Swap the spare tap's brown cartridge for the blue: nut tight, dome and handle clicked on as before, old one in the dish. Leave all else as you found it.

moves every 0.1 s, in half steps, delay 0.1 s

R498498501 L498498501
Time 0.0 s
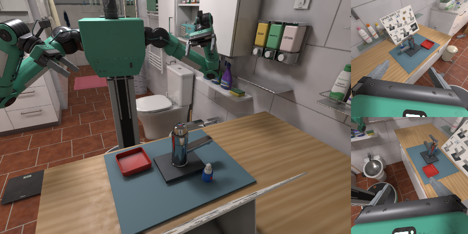C529 R403558430575567503518485403110e303591451 L527551474484557419411527537110e561594567

B504500506
B514502520
R500500500 B528503538
B538505552
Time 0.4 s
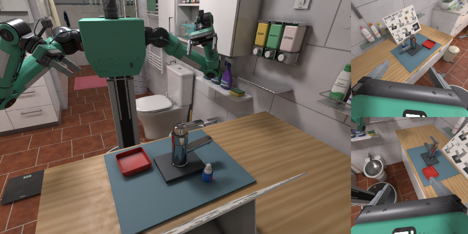C529 R411558425574566507523484404110e312591439 L533550476489556418409527531110e562594570

B543506558
B542506557
B536505549
B524503535
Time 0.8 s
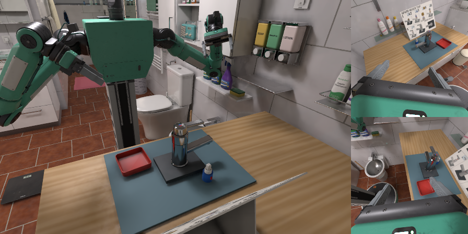C529 R439559410572567519538485409110e334591414 L552551479501557418405527517110e565594577

B511501516
hold
hold
hold
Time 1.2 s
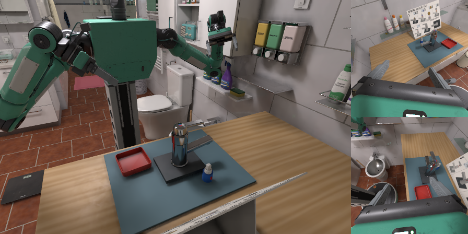C529 R446558409571567522542485410110e345590403 L556550482505556418405527513110e565594580

L503502497
hold
hold
hold
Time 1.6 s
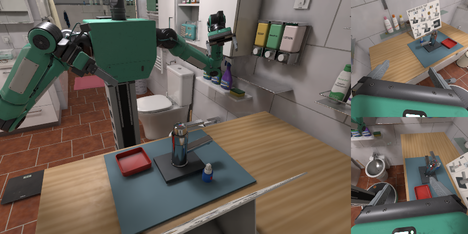C529 R447559408571567522542485410110e345591403 L556551482505557418405527513110e565594581

R510502496500502503500 L494506490502504499500
R528508486501504507489 L492518470504508499491
R553516472502508514500 L488532444510516499500
R571520462502510517488 L484544424514522498484
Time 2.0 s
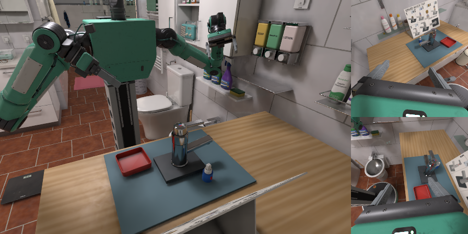C529 R451560406569569521540487409099e348590402 L555554477501559419405527518101e566593580

R584520456502512520500 L483552411514526498500e540444473
R588520452502514520491 L483554408513526499494e535464443
R484494512499498496500 L498500501500500500500
hold
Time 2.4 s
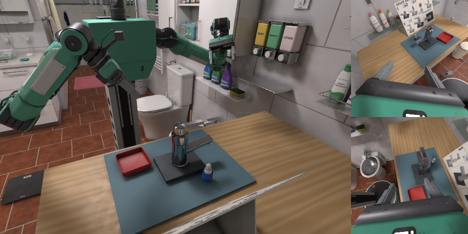C529 R464563399563576518536493407081e362586396 L554560467494564423408526528088e571585579

hold
L499502498
hold
R500500500502500499491
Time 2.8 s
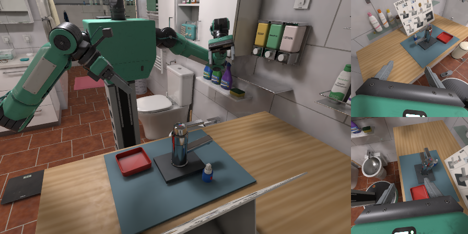C529 R460562401565574518537491408081e358587397 L553560467494564423408526528088e571585579

R504496502502500496500
R513494502506498492500
R524490503511496485500
R532486504516496478500 L501500502
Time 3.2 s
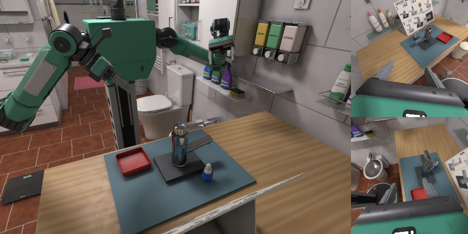C529 R463561401569569523538493408072e360589398 L553560468494564423408526528088e571585579

R537484502517494474500
R539484505519494473500
R541482504519494470500
R539480505519494470500e540546524
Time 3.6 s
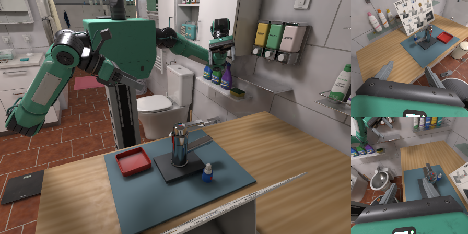C529 R471558402580550535541498409072e365597402 L553560467494564423408526528088e571585579

R538482504516494473500
R534482505514496474500
R524486503513496481500
R514490504508498488500
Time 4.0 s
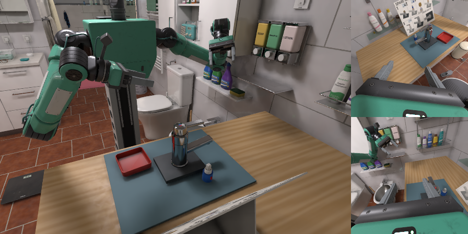C529 R478555402585532542544500410072e371603406 L553560467494564423408526528088e571585579

R507494502
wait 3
R497498503
hold
R495498504
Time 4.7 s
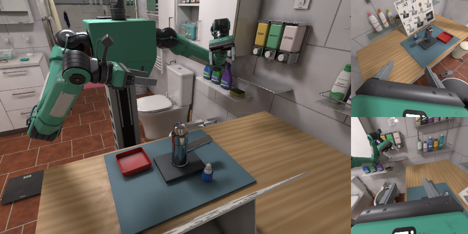C529 R480554402586528543545500411072e374605407 L553560467494564423408526528088e571585579

R495496504
hold
hold
hold
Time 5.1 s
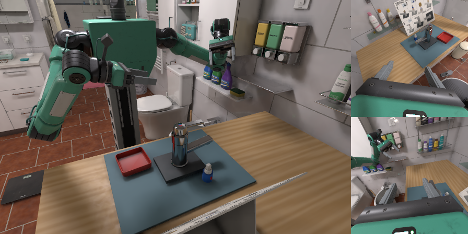C529 R480554403586528543545500411072e374605407 L553560467494564423408526528088e571585579

B498496500
B493485500
B487474500
B485469500
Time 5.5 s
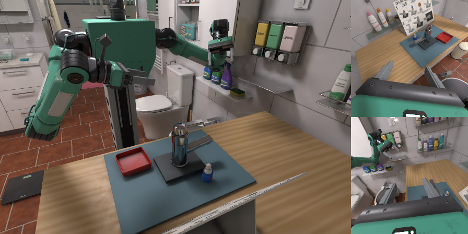C529 R474554403586528543545501411072e367605407 L548560467494564423408525528088e565585578

B488474500
B494486500
R515502502
hold
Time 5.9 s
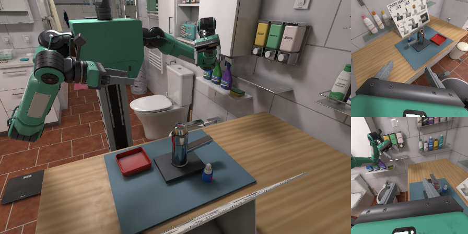C529 R464554401586527543545500411072e359605406 L538559466495564423408526528088e557585578

hold
hold
hold
hold
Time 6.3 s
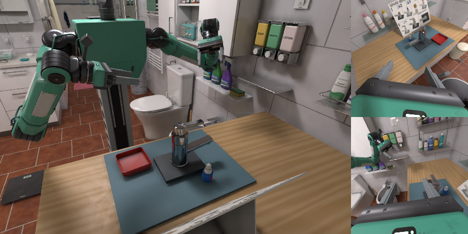C529 R466554402586528543545500411072e360605406 L539560467494564423408526528088e557585578

hold
hold
hold
R503502497498502504500 L496506490502504499477
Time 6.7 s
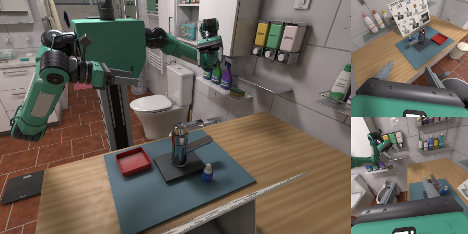C529 R466554402586528543545500411072e359605406 L539560466494564423408526528088e557585578

R512510492496502511500 L496516474504508499500
R527520485496504520500 L499528450508514501500
R540526476494506527500 L500540431510522499500e521494439
R546528470491508532500 L503546418511526501500e514518410
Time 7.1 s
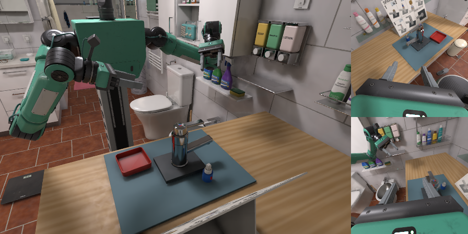C529 R470557399583538540542503409072e361602403 L539565459488567427410525537065e559582574

R547528469491510535500 L502548411511526501500e507530393
R547526469489512533500 L502548411511528501500e502530390
R547524469489512533500 L500546412511528504500e494528391
R545526469488512532500 L501546414511528504500e489524390
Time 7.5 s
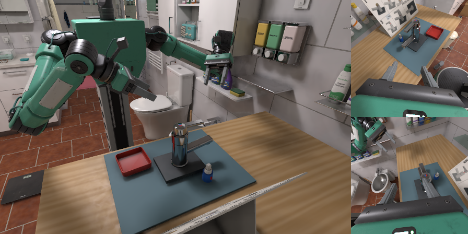C529 R483564391572563529533506406072e373587396 L541577437471574439421518559065e561588548

R545530469488514532500 L503548412510528502500
R543536473488514532500 L500548412510528502500
R541536477487514530500 L499548413510528505500
R535542482487514530500 L494552417510528505500
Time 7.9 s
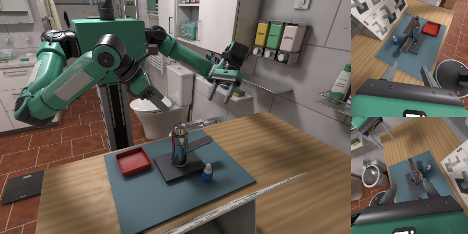C529 R492571385559579518523505403072e382579394 L541587420458577451434512574065e559590531

R526542488488514526500 L490556421508526506500
R519532494490510519500 L482558428508526506500
R509520498492506512500 L474556440508524506500
R500508500 L476542460505518503500
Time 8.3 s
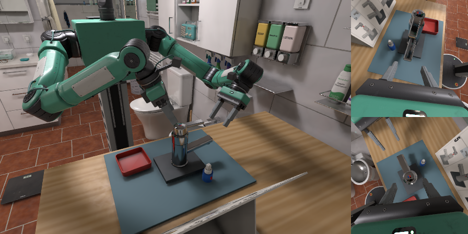C529 R498579383545589507514501401072e391573394 L539600403446577467450503587065e553589510

L480528477503512503500
R497496503
L494502500
L498498501
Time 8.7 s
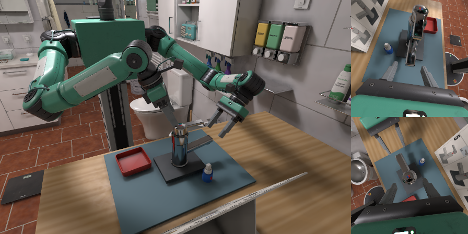C529 R498580382544590506513500401072e392573394 L536606399442576472457500590065e549589502

hold
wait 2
L496496501
R497498500 L494494502
hold
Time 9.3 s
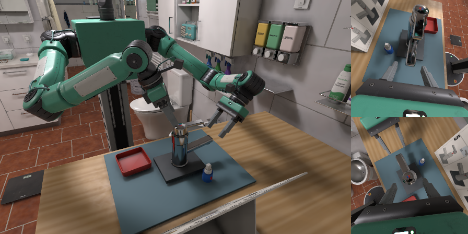C529 R498580382544590506513500401072e392573394 L536606399442576472457500590065e549589502

hold
hold
R503506503500502500497 L493502501
R507516505 L489508499500500500492
R515530508500502500488 L480518496
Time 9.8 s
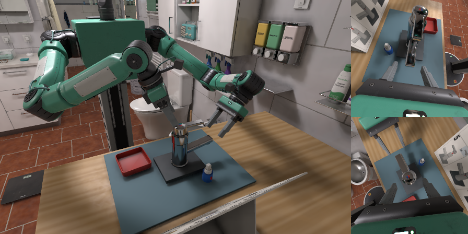C529 R499580382544590506513500401069e393573394 L535606399442576472457500590065e549589502

R521540508 L472526492500500497496
R521542508 L469532492
R517534504 L471530491500500500500e479520489
R511524504500502500500 L475526493
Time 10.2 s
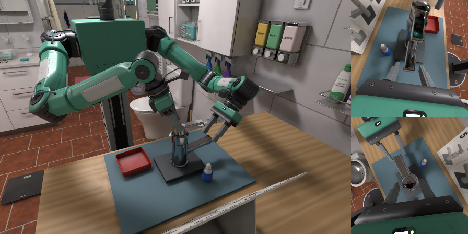C529 R504589384544590505512500401057e395577396 L530612397443577472457500590053e546593501

R504512505500502500460 L479522494
R500504503500500500460 L486514496
R498500501500500500490 L492506497
R498500501500500500490
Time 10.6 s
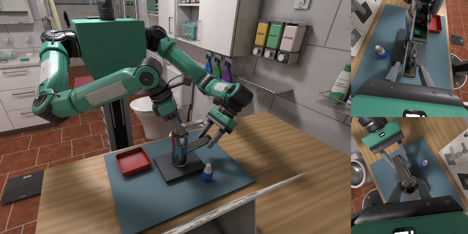C529 R505592384544590505511500401043e396577397 L526617395442577472457500590053e544595500

R498500501500500500490 L498498501
L498496501500500500460
L498498501500500500460
L498498501500500500460
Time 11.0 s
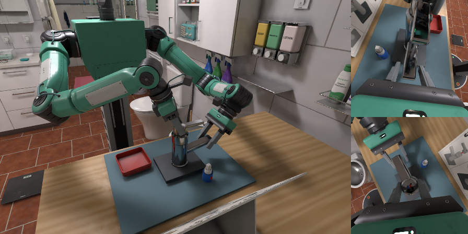C529 R505592384544590505511500401043e396577397 L526617395442577472457500590034e544595500

hold
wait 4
R498496501
R498490501e508502503
R498480501
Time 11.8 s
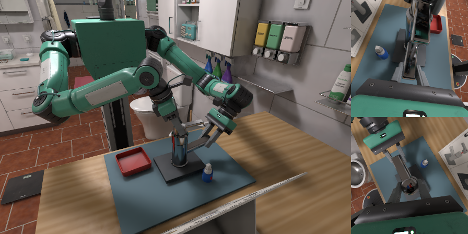C529 R505592384544590505511500401043e396578397 L526617395442577473457500590034e544595500

R498468501
R498454501
R496460501
R497468500
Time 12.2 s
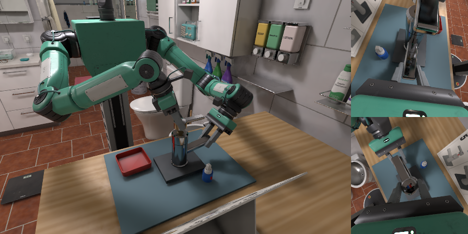C529 R505585384543590505511500401043e398574396 L526617395442577473457500590034e544595500

R498476501
hold
R497494503
hold
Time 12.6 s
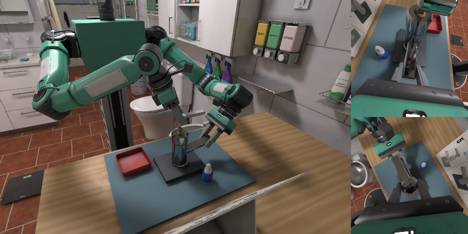C529 R505582384544590505511500401043e398573396 L526617395442577473457500590034e544595500

hold
R493490495500504500500 L497498503499500498522
R485486489500510500500
R469490477499520498500
R456500464500528500500
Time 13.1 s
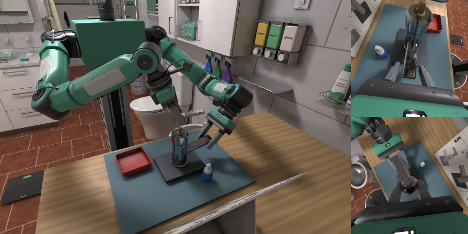C529 R504581383544590504508500400043e397572395 L526617395442577473457500590056e544595500

R448520455500534500500
R442540452500536500500 L498496501
R444556454500536500500e452542502 L503492503
R448560455500536500500 L508482506502498499500
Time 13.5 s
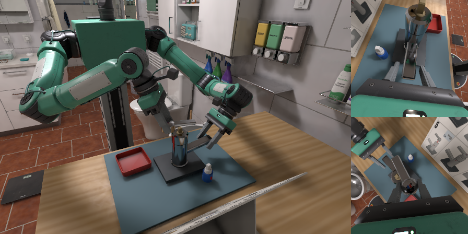C529 R492587372543590491480500402043e384578394 L526617395442577473457500590056e544595500

R449562460500536500500 L514466509506490498500
R450564461500536500500 L512450511510480496507
R453566464498534501500 L497438505517464493500
R456570464498534501500 L480432502524448487506
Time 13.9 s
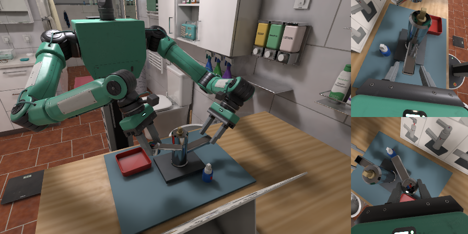C529 R483599364540590482457501410043e377585395 L529610397446579471450497587063e547592501

R458572467500536500500 L462432499525436486500e500478479
R461574470500536500500 L449438497524428487506
R469572477499532498500 L441444493519424489500
R476568484499528498500 L435450490514422488505
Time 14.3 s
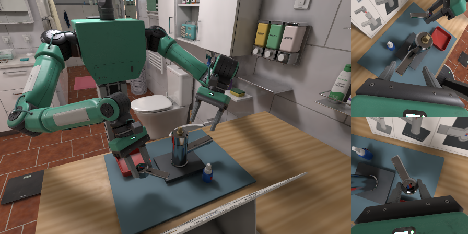C529 R474616356533590472435500424043e370592397 L522596396468589467417491555075e548587498

R485554492500520500500 L431456488506420489500
R492538497500512500500 L432464486502422490500e470472441
R497520500 L439484482498426491500e475464447
R500508503500502500500 L450500480493432492500e486452457
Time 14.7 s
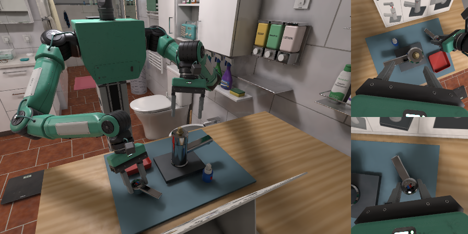C529 R471628353528590467423500436043e368597401 L508587393498593462400497498080e542582487

L469510482493448495500e492460470
L487512488493468498500e491486484
L496510495497486500500e493498492
L497502500498496501500
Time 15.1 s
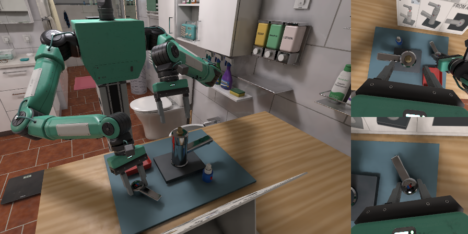C529 R471629353528590466423500437043e368598401 L501588389518590461408501460080e540575480

hold
hold
hold
hold
L503500503
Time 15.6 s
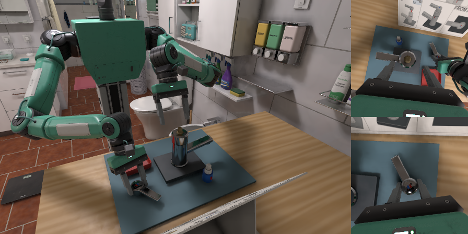C529 R471629353528590466423500437043e368598401 L500589388518590461409500458080e540575480

hold
hold
L500498503
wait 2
R500504503500500500518 L504506499500500500497
L509516495500500500489
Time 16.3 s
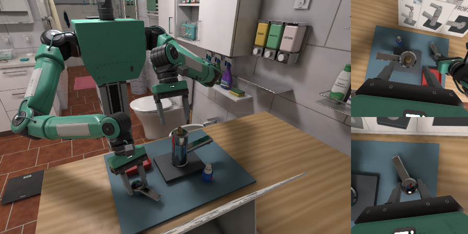C529 R471629353528590466423500437044e368598401 L501589388518590461409500458079e540575481

L512532489
R500496503 L512544484
L512544484
R498496504 L511536485
